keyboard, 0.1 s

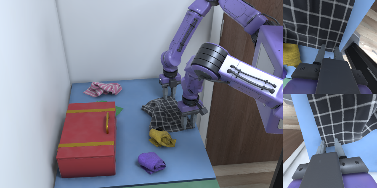R 123 873 1240, 0 100 0, -95 0 -31, 32. L 189 872 1019, 0 100 0, 95 0 31, 32. Base. Camera 890, -1 57 82, 100 2 0

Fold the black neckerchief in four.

-
